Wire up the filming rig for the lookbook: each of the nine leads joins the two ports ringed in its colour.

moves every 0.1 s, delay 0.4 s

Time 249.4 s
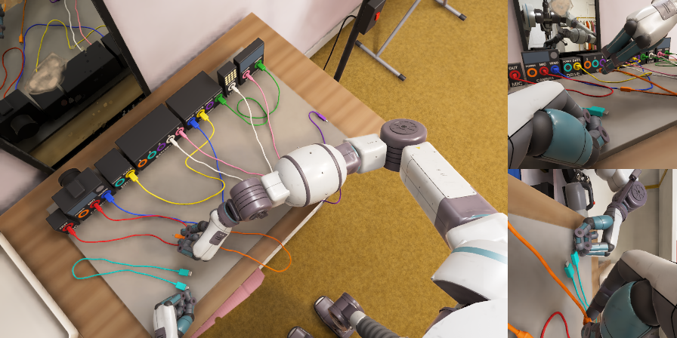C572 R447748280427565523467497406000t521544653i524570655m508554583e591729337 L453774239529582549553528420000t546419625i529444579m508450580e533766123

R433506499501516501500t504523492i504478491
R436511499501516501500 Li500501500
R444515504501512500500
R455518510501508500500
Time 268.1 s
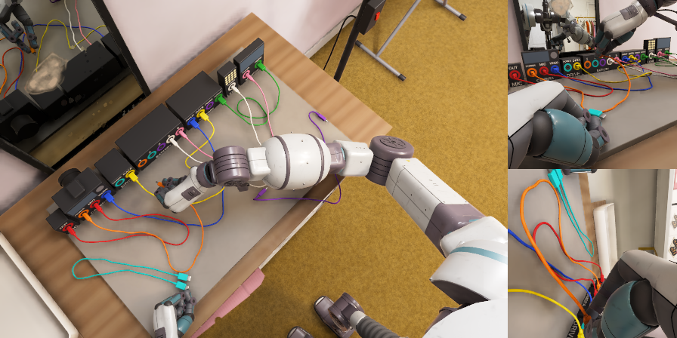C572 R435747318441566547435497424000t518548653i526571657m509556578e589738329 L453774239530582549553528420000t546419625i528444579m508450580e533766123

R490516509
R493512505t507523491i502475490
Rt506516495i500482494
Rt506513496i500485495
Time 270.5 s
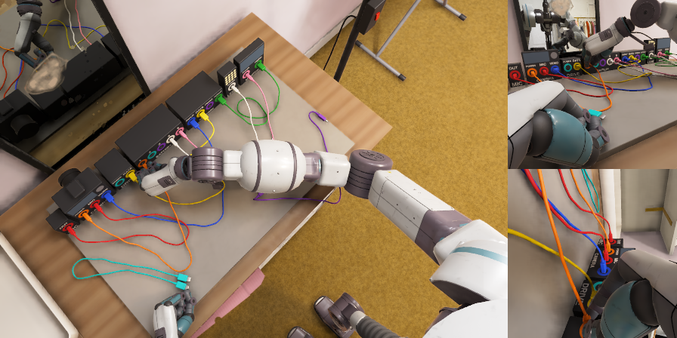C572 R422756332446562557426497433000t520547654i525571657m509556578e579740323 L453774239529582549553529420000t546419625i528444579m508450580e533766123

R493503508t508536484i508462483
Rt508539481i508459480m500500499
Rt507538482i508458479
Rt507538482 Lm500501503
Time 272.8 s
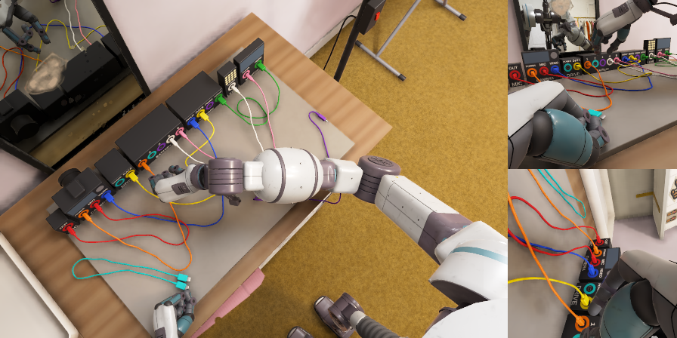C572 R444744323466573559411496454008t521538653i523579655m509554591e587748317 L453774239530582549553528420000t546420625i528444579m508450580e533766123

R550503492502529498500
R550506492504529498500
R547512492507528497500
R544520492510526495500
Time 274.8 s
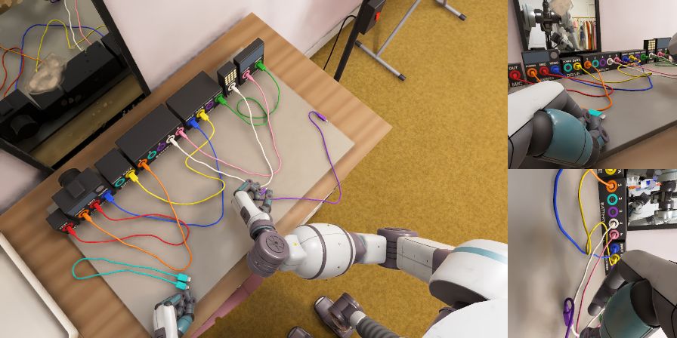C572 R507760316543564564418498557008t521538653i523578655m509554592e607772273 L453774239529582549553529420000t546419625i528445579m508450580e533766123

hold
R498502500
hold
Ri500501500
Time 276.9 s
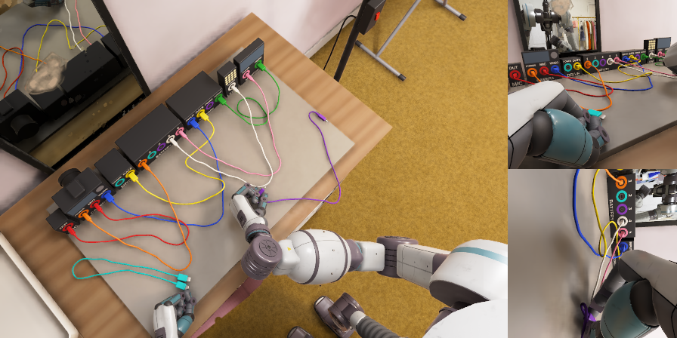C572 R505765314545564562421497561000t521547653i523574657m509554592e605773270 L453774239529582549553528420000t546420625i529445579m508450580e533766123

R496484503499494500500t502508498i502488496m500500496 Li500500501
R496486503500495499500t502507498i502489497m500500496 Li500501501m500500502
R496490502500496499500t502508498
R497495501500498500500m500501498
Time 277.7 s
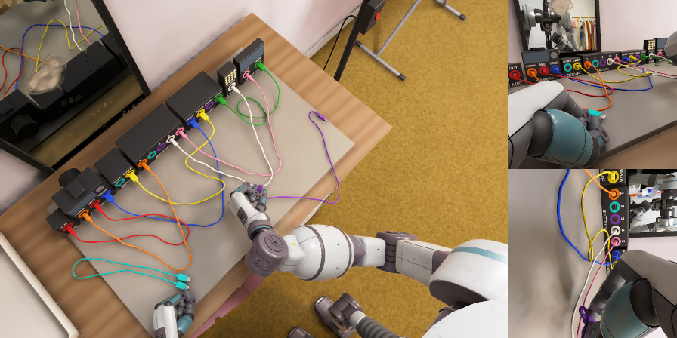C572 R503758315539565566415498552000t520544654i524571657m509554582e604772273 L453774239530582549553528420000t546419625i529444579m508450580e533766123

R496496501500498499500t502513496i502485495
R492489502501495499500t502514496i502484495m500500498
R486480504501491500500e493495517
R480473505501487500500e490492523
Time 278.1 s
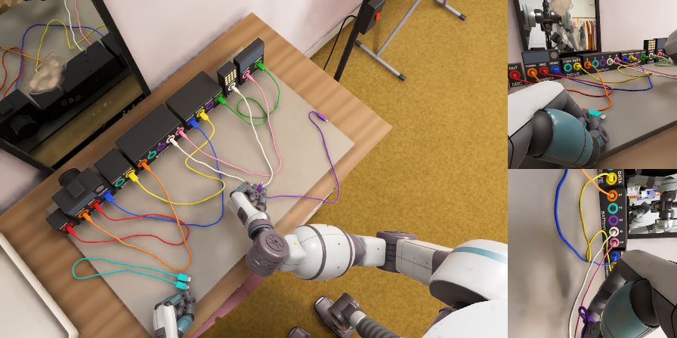C572 R503757315539565566415498552000t520544654i525570656m509555581e604772273 L453774239529582549553529420000t546419625i529444579m508450580e533766123

R474467507502482500500t503515496i503483495e487490528
R469465508501478500500t503517495i503481493m500501499e487488532
R465473511499475500500t504520494i504478492 Lm500501503
R462482513498473500500t504523492i504476491
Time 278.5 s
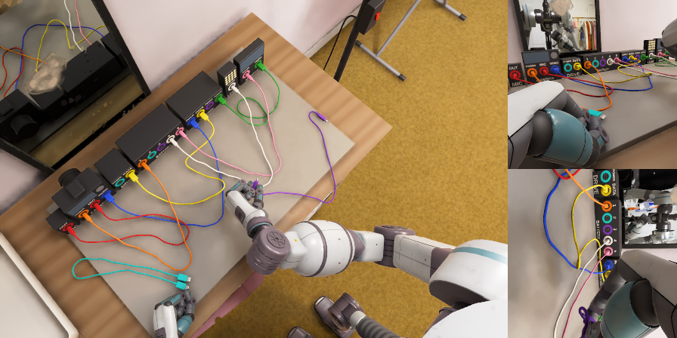C572 R498749317531563571409498541000t520545654i524570656m509555580e601770280 L453774239529582549553529420000t546419625i529444579m508450580e533766123

R462493514495472500500t504525491i505474490
R461498514492472500500t505527490i505472488
R461501515490472498500
R462503516488472497500
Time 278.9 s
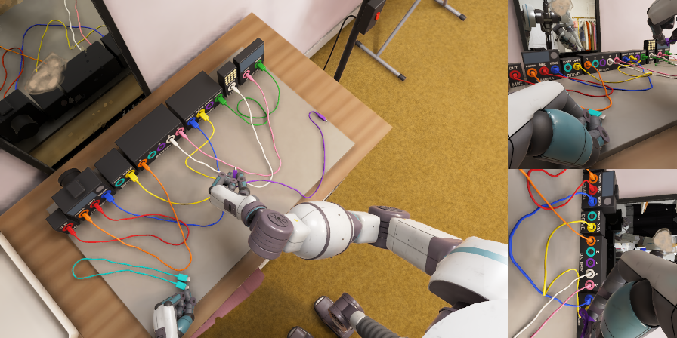C572 R483737321504563578400498507000t519545654i524569656m509556579e597764294 L453774239529582549553529420000t546419625i529444579m508450580e533766123

R463508516486474496500i505472489
R464514516485475494500
R464519516485476492500
R464523516485477491500e469476520
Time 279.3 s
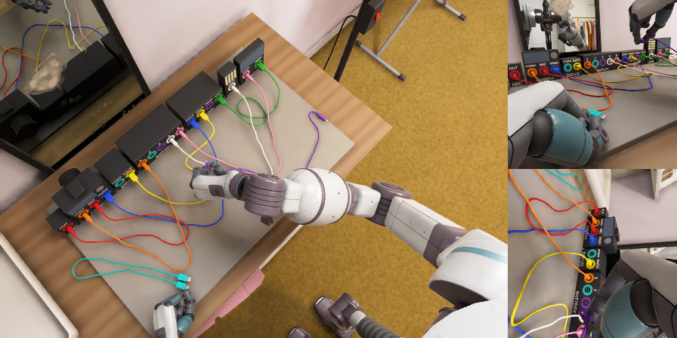C572 R465737326477573565406500467000t519545653i524569656m509556579e595755310 L453774239529582549553528420000t546419625i529444579m508450580e533766123

R467524518488483493500 Lm500500502
R471522519492490496500
R477520518496495498500
R482518516
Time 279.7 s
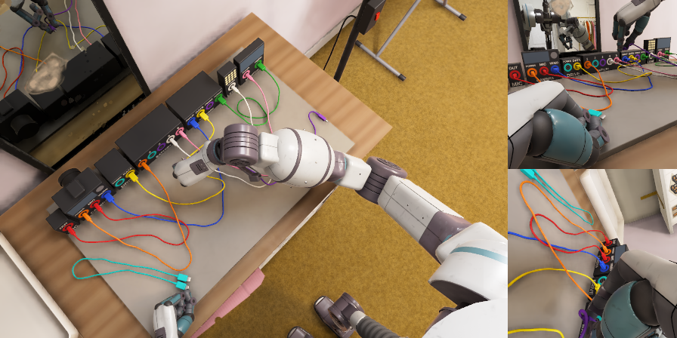C572 R450745332468587538423499436000t519545653i525569656m509556579e585744322 L453774239529582549553528420000t546419625i529444579m508450580e533766123

R487517512
R492513508
R495508503t505524492i504475490
Rt505517495i503482493m500500499
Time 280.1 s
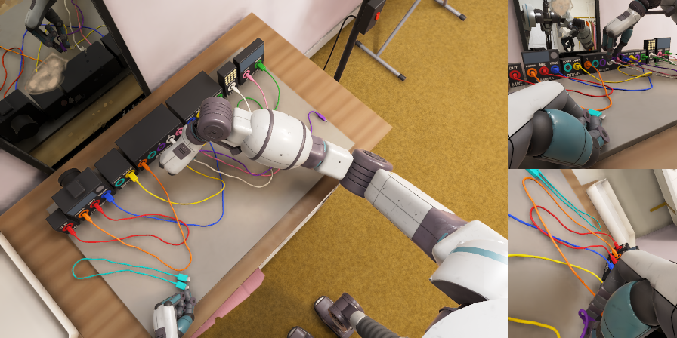C572 R440753339468590528430497429000t518545653i525569656m509556579e576739323 L453774239529582549553529420000t546419625i529444579m508450580e533766123

Rt504514496i502485495
R499501501t505514496
R499501501t504514496 Lm500500503
Rm500500501
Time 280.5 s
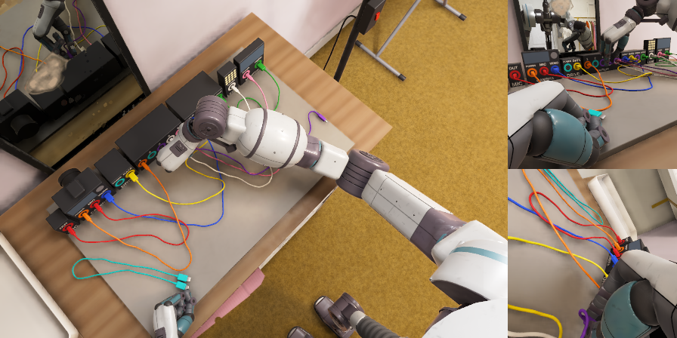C572 R438756341468590528429497429000t518545654i524569656m509556579e575739323 L453774239529582549553529420000t546419625i529444579m508450580e533766123

R497501502500503500500
R494502504501507501500
R492503505501510501500
R491503506501511501500
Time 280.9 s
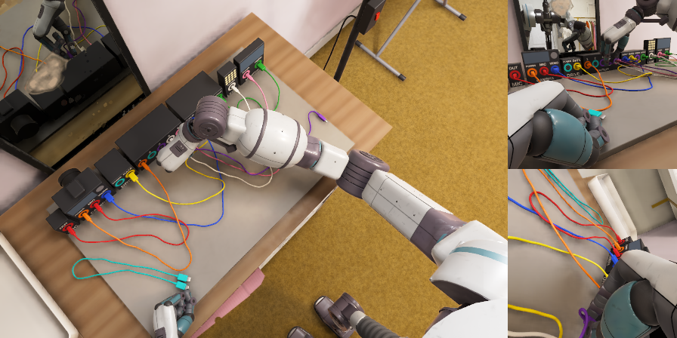C572 R439756341468590529429497429000t519545654i524570656m509556578e575739323 L453774239529582549553529420000t546419625i529444579m508450580e533766123

R491502507501508501500
R493501506
R494501505500501500500
R494502505
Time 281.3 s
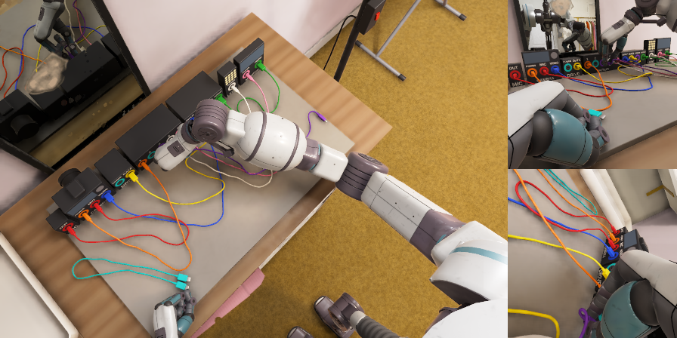C572 R436757343471590534421497439000t519545654i524570656m509556579e574741321 L453774239529582549553529420000t546419625i529444579m508450580e533766123

R495502504
hold
Rt503515496i503482495
Rt503517495i503480493 Lm499501503
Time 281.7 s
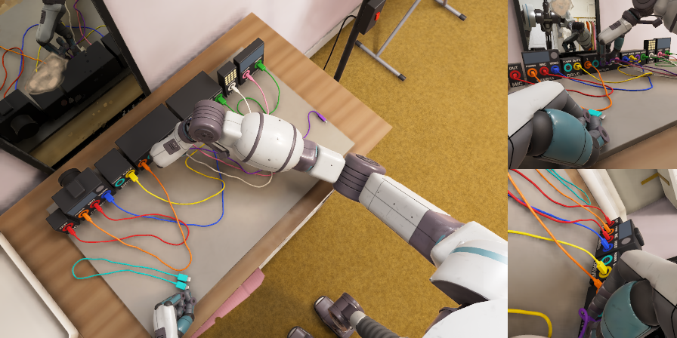C572 R434757345471589535419497442000t519545654i524570656m509556579e572740321 L453774239529582549553529420000t546419625i529444579m508450580e533766123

Rt504520494i504478492
Rt504523492i504476491
R497502503t506533487i506467485
R495503506t507540482i508461480
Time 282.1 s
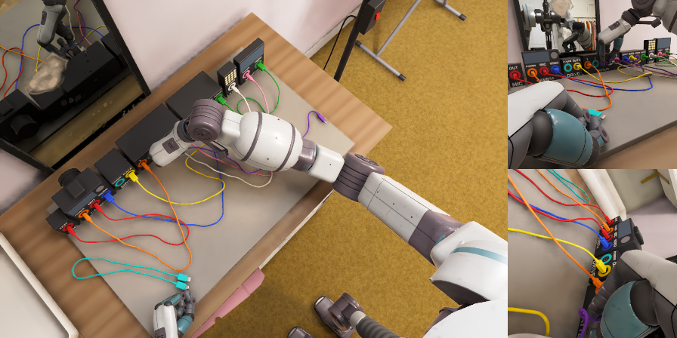C572 R434757346471589535419497442000t519544654i524569656m509556579e572740321 L453774239529582549553529420000t546419625i529444579m508450580e533766123

R493503508i508460480
R492503509
R494503508 Lm500500502
R495503508
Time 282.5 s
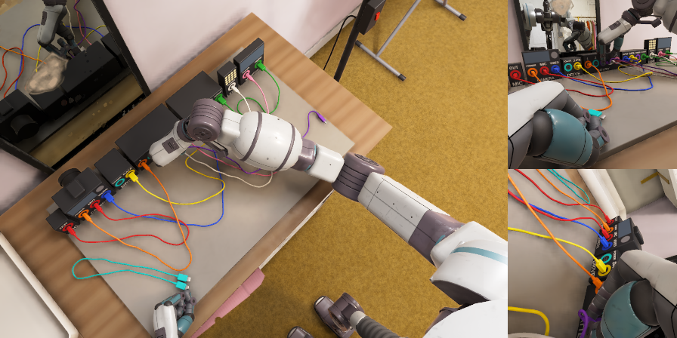C572 R433757346471589535419497442000t519545654i525568656m509556579e571740321 L453774239529582549553528420000t546419625i529444579m507450580e533766123

Lt500503501
Lm500501502
Rt506538483i507462481
R496503505t503519494i503481493
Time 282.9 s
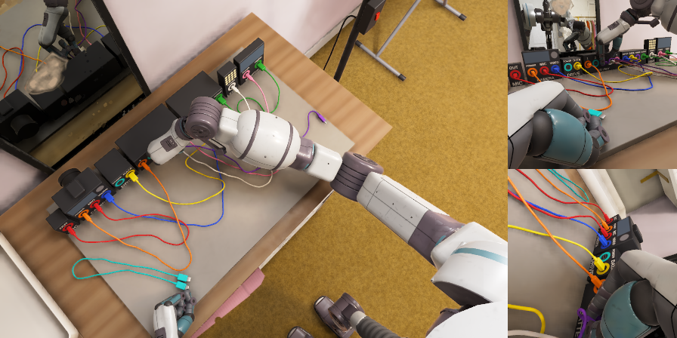C572 R432757347471589534419497441000t520545654i525568656m509556579e570739321 L454774239529582549553528420000t546419625i529444579m507450580e533766123

R498502502t500499500i500499500
R498502501i500501500 Lt499502502
R498502501t500499500
R498498501i500500499
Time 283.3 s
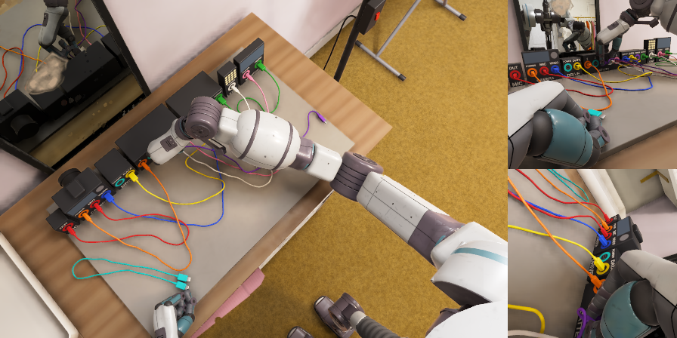C572 R432757347471589534419497442000t520545654i525569656m509556579e570739321 L453774239529582549553528420000t547420625i529445579m507450580e533766123

R499492501t500500499i499502500 Lt499502503
R500484500t500496499i499507499m500500501
R502478499t501493499i498512497m500499506
R506476494t501491499i497517498m500498509
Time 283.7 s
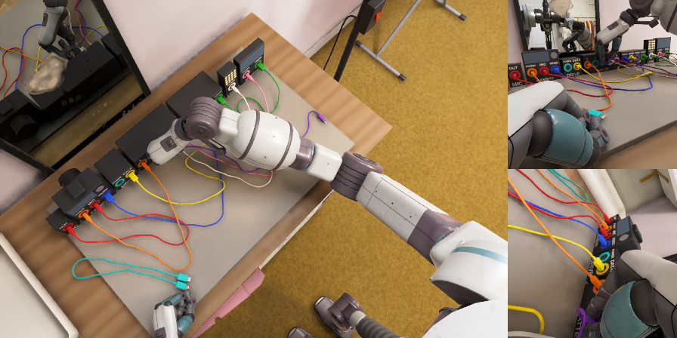C572 R432756347471589535419497442001t520542654i526569656m509556579e570739321 L453774239529582549553528420000t547420625i529445579m508450580e533766123

R511477488t501494500i498509499m500497507 Lt498501502i500501501
R523482490501500500500t501498500m500500503
R537490497502500501500i500498500m500500503e533510504 Li500501500
R548498507502500502500i500498500e546513504 Lt498501502
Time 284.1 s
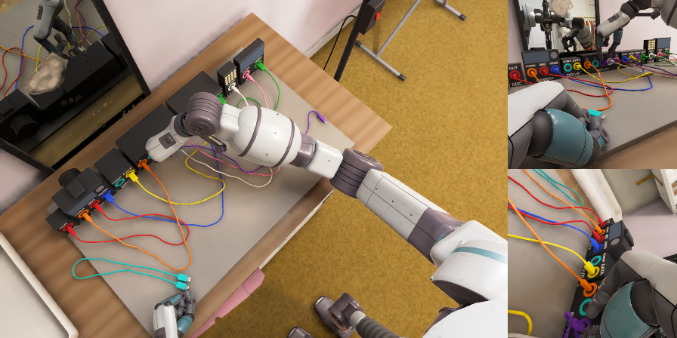C572 R434747346471589535419496442011t521536653i524580654m509555584e570737323 L453774239530582549553528420000t547420626i529445579m508450580e533766123

R555505514503500502500t500501500m500500503e556511504
R557506518504500502500m500500503e561507505
R558506519504499502500e563505503
R558506519504499502500m500500503
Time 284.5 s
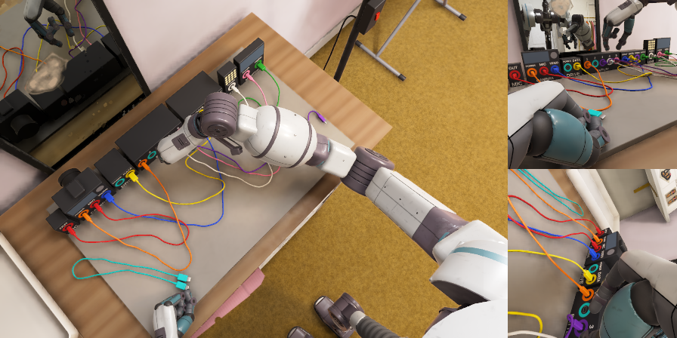C572 R449742344469587537419496442014t521534653i523583654m509554589e584740325 L453774239530582549553528420000t547420626i529445579m508450580e533766123

R558505520504500503500
R558503520504500503500 Lt497501501
R558503519504500502500
R557502519504500502500e564488493
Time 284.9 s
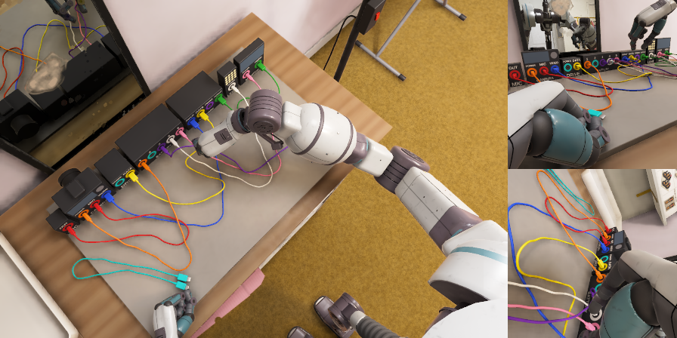C572 R474743351465584543419497441013t521535653i523582655m509554592e610743326 L453774239530582549553528420000t547420627i529445579m508450580e533766123

R557502519504499503500e563486489
R557503519504499503500e563482487
R557505520504500502500e562479485
R556508519504500502500e559479481
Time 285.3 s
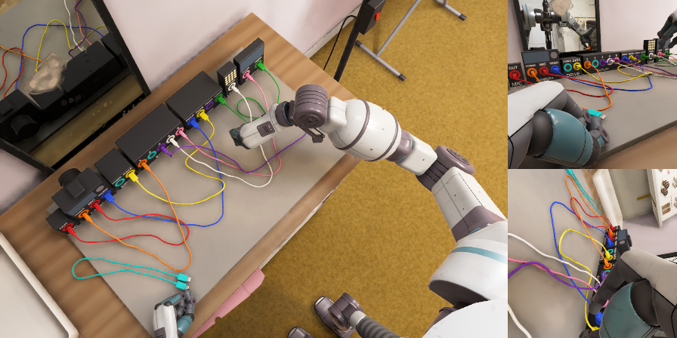C572 R499744359462579548420497441013t521535653i523582655m509554593e639739324 L453774239530582549553528420000t547420626i529445579m508450580e533766123

R555512519504500502500e554481476 Lt497501501
R553516518504500502500e548485472
R551519517504500502500e540491469
R545519515503500502500
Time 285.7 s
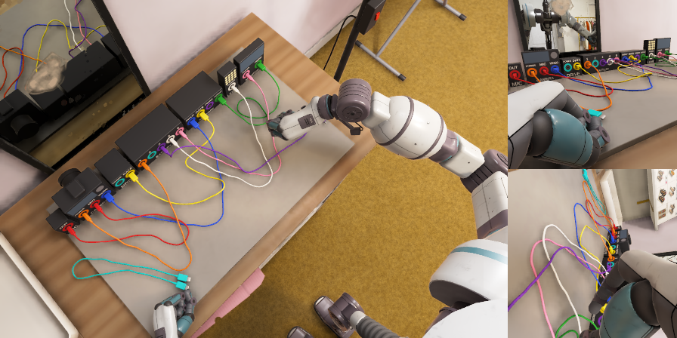C572 R525745368457574552420497440013t521535653i523582655m509554593e666730317 L453774239530582549553528420000t547420626i529445579m508450580e533766123

R537516513503500502500
R527512510 Lm500501502
R517509506501501500500 Lt496501501
R509505504
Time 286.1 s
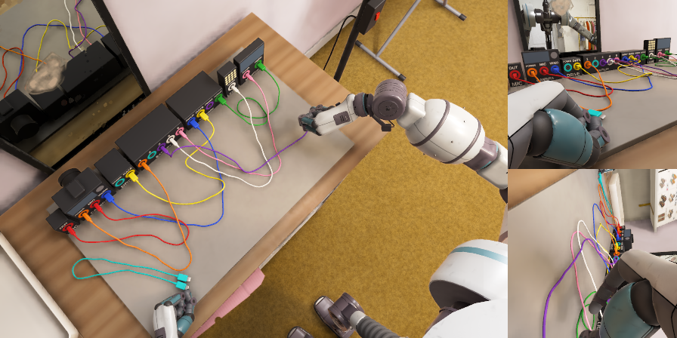C572 R547752374454569556421496439013t521535653i523582655m509554593e684726304 L453774239530582549553528420000t547420626i529445579m508450580e533766123

hold
hold
hold
hold
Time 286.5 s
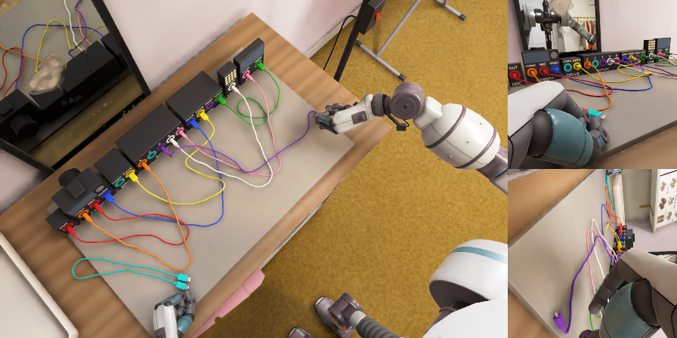C572 R556755378453567557421496439013t521535653i523582655m509554593e688727297 L453774239530582549553528420000t547420626i529445579m508450580e533766123

Lt496500502
hold
R498500500
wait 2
R498502500t500499500i500501500
R498506500500499500500
R499510501t501507499i501493499m500500498 Lt495500501
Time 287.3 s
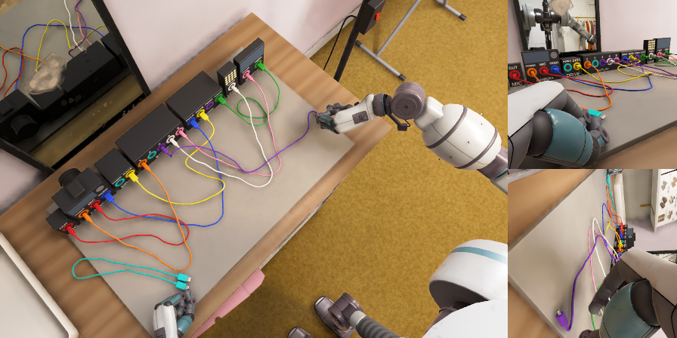C572 R556755378453567557420497439013t521535653i523582655m509554593e688726297 L453774239530582549553528420000t547420626i529445579m508450580e533766123

R500514501t500501500i500500501m500501500
R499515500t500503500i500498500
R499515499t501514496i502487496m500500498
R499514500501499499500t500499501i500499500m499500500 Lt495500500
R499513500
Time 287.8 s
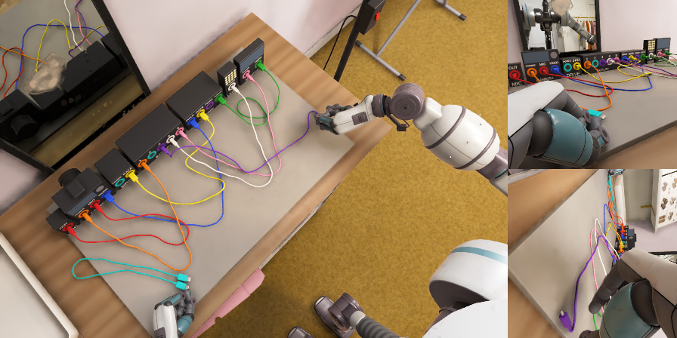C572 R556758378453567557421497439009t522537653i523579654m509554592e688728296 L453774239530582549553528420000t547420626i529445579m508450580e533766123

R498510500500500500500t499492502i499508502
R498506500m500500501
Rt500499500
Ri500503501 Lt495500501
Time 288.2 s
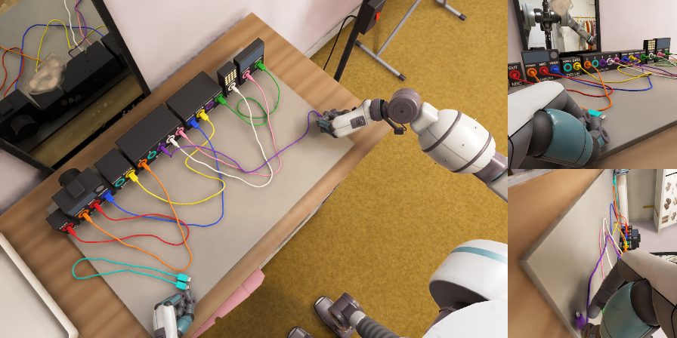C572 R557764378453567557422498438001t522542652i524574653m508554592e687730295 L453774239530582549553528420000t547420626i529445579m508450580e533766123

hold
Rt500502500i500502501
Rt500506500i500498501
R498502501i500497501
Rt500505500i501496500
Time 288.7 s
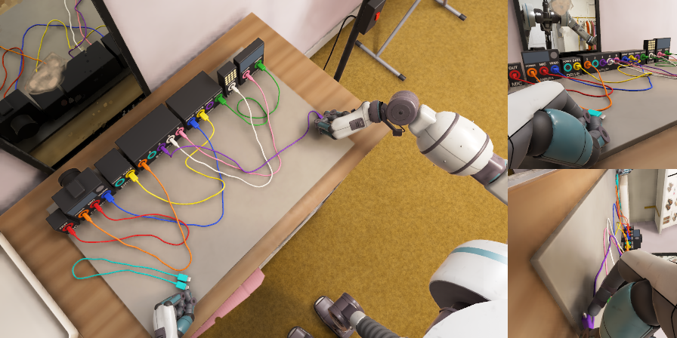C572 R557765377452567557421497438009t521536653i523578654m508555593e687730294 L453774239530582549553528420000t547420626i529445579m508450580e533766123

Rt500505500i501494500
Rt500505500i501493500
Rt500505500 Lm500500502
R499503502t500501500i501495499
Rt501509497i502488496m500500498 Lt494500502
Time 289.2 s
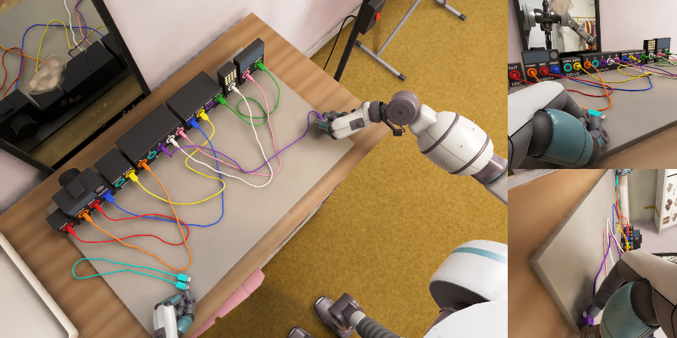C572 R556765377452567557422497438002t522542653i524576655m508555593e687730294 L453774239530582549553528420000t547420626i529445579m508450580e533766123

Rt502517494i504479492m500499496
Rt502523491i505473489 Lm500501502
Rm500500496
Ri505473489m500500496
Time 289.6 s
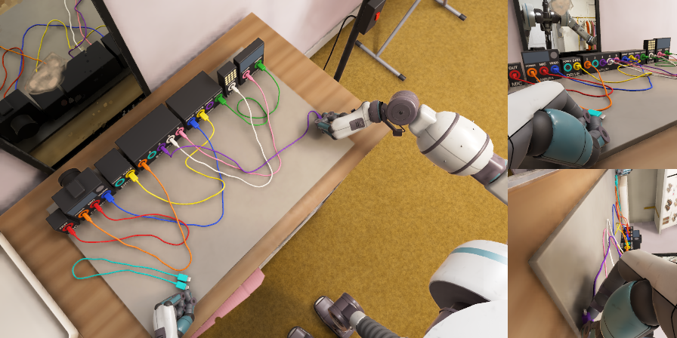C572 R556765377452567557422497438000t521545654i524574656m508555593e687730294 L454774239530582549553528420000t547420626i529445579m508450580e533766123

Rt504521492m501500496
Rt505520493m501500496 Lt494500501
Rt504519493m500500496
hold
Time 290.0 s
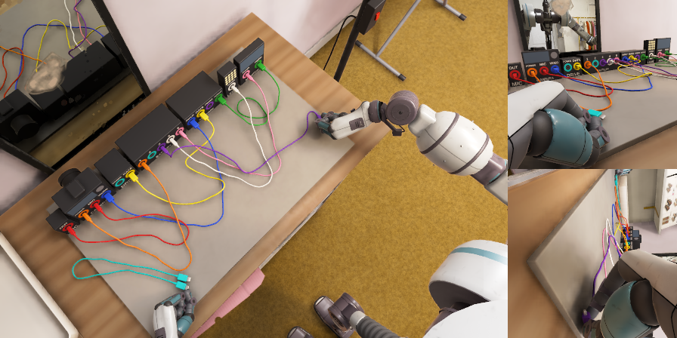C572 R556765377452566557422496438000t520548652i525573656m508554588e686730294 L454774239530582549553528420000t547420626i529445579m508450580e533766123

Rm500500496
R502509499499499497500
R499503502499496497500i497482492m500501497
R496495502499493496500
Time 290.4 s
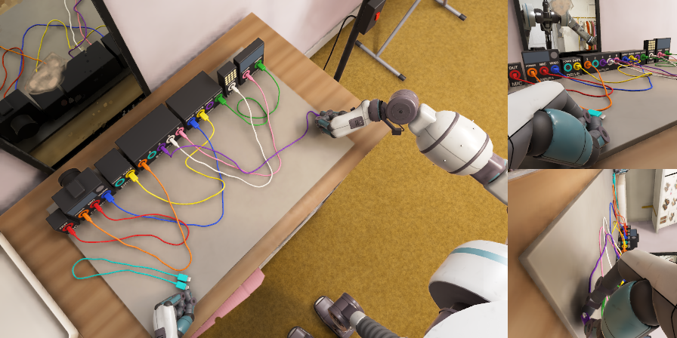C572 R555763378451565558421496439000t519551652i532572656m509554583e686731294 L454774239530582549553528420000t547420626i529445579m508450580e533766123

R490485503498488496500m500502499 Lt494501500
R482478502498483497500m500501499
R476482498499479496500
R473489495499477496500t506511496e476482544 Lm500501502
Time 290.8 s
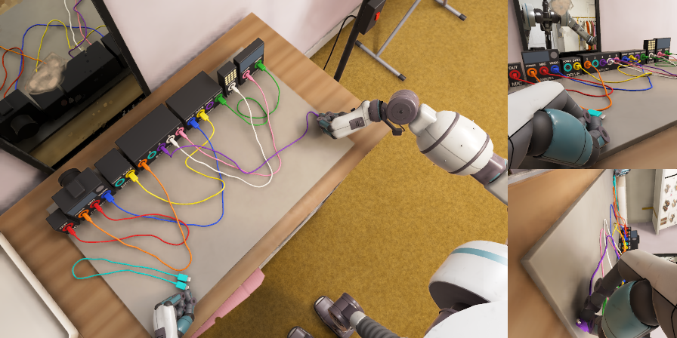C572 R555763377450567555423496436000t517558649i532562653m509555579e686729297 L454774239530582549553528420000t547420626i529445579m508450580e533766123

R472493494499477496500e473480544 Lt494500502
R472496494499477496500e467488539
R471498493499477497500i497485493e459499532
R469500492499477497500t506510496i496487494m500500499
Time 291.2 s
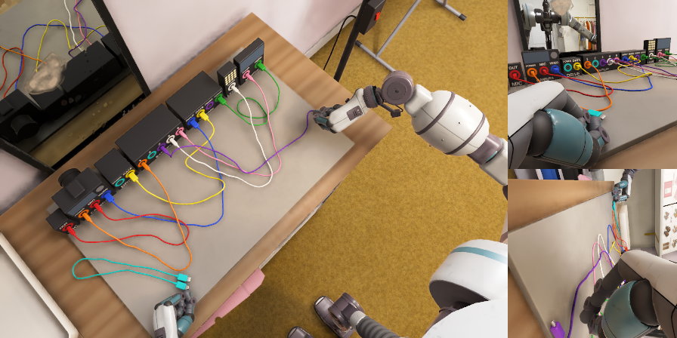C572 R547756376441570540443499418000t517558649i532561653m509556578e678722314 L453774239530582549553528420000t546420625i529445579m508450580e533766123

R467499492499476496500t504502499i495495497m500501497
R466500492500475495500t504495502i495502501
R464499491500474495500t506492503i499505502m500500499
R462499490500473495500t507492503i500505502m500499504
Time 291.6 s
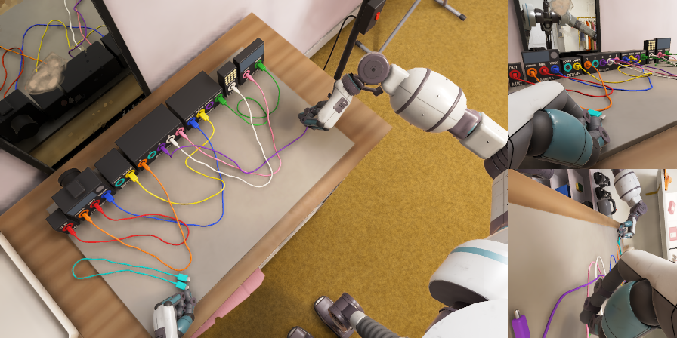C572 R536754372434573518474500404000t518558649i533559652m509556578e662720328 L453774239530582549553528420000t547420626i529445579m508450580e533766123

R460499490500471495500t506493502m500498506
R458499489500470495500m500499507
R456502486500470495500t502500500i501499500m500499505e423489515 Lt493500501
R457506483501472495500t502510497i502490496e431480514
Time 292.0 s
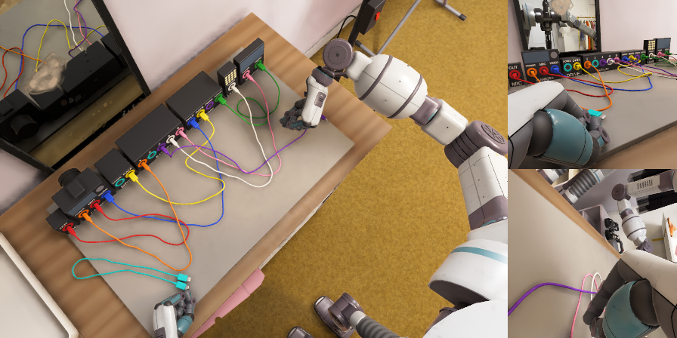C572 R522753367436577492512500401000t514555650i527563654m509556576e635723339 L453774239530582549553528420000t547420626i529445579m508450580e533766123

R462513481501475496500t501495501i499502501m500500504e445475513
R469518481502480497500t501497501i499501501m500500509e458475510
R479520485502487498500t501498501e473482506 Lm500500502
R487516491501493499500i499499500e485488504
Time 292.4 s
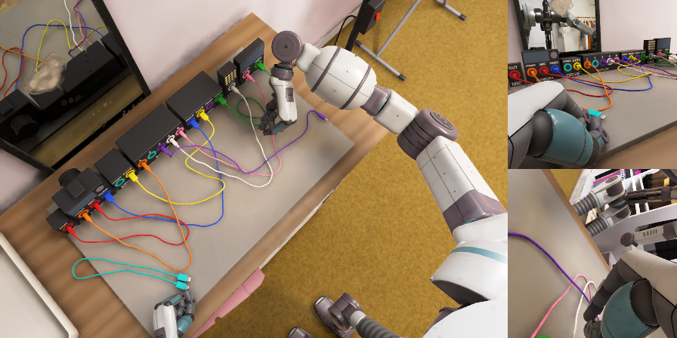C572 R505753361450580466554498416000t519549651i527566655m509555584e604718346 L454774239530582549553528420000t547420626i529445579m508450580e533766123

R495516496t500501501e494494502
R497514498500499500500t500501501i499499500e499497501
R498507500t501502501
R499504500t501504500i499498499
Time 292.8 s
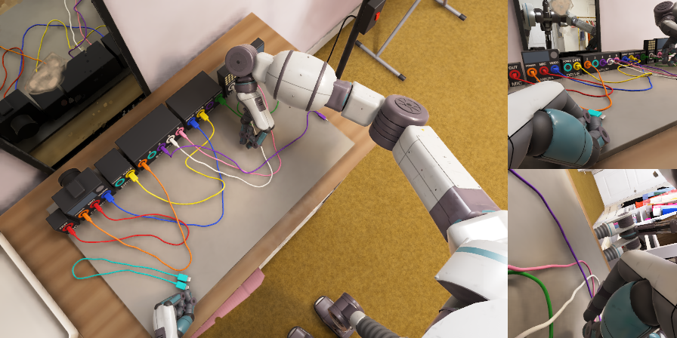C572 R494760353463582456574497433000t520547652i527566656m509554592e590710349 L454774239530582549553528420000t546420626i529445579m508450580e533766123

Rt502508498i501491497m500500499 Lt493499501
Rt502507498i501493498m500499496
Rt501502499i500501500
Ri500502501m500500498 L499501500500500500500
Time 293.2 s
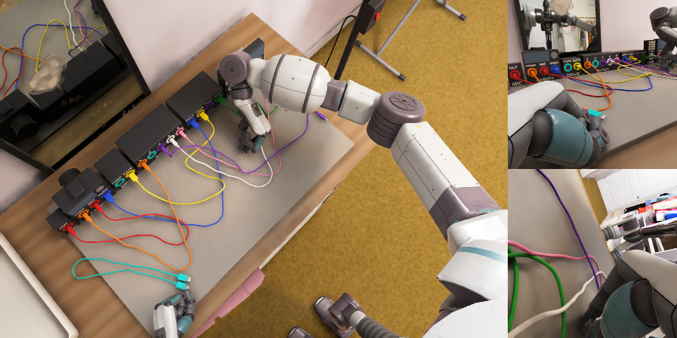C572 R494764352464582455575497434000t520548653i525565655m509554593e590709349 L454774239530582549553528420000t546420626i529445579m508450580e533766123

Rm500500501
Lt498501500
Rt501505499i501497499m500500499 Lt502501499m500500499
Rm500500497 Lt502501499
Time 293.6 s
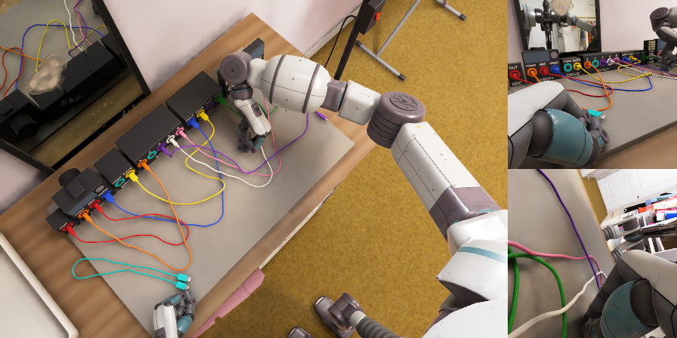C572 R494764352464582455575497434000t520547654i525563655m509554589e590709349 L454774239530582549553528420000t546420626i529445579m508450580e533766122

R499501500 L499503501
R499495500t501499499i500501500m500500499e501492504 L500505501m500500499
R500488500t500491500i499509501m500500503e504485508 L500507500
R502481501500501501500t500487500i498515500m500500505e507485508 L500509500t500499500
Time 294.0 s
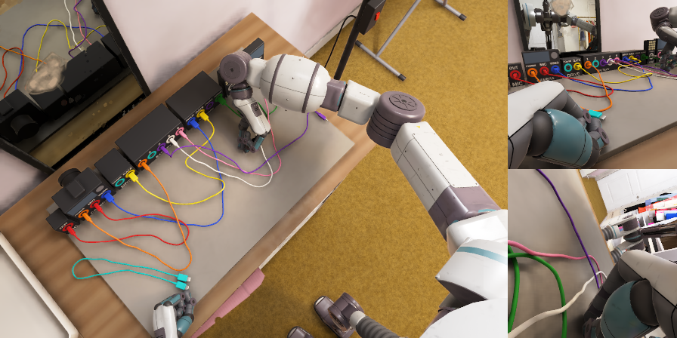C572 R493764352464582455575497434000t521549653i526565655m509554590e590709349 L453774239530582549553528420000t546421626i528445579m508450581e533766122

R505478502499503501500t500488501e512491506 L500511500t499499500
R510474505497507503500t500493500e525495506 Lt499499500
R518474509495512505500e541497506 Lt498499500i500501501
R528470512493519508500t501500500i499500500e561497504 L500511501t498499501
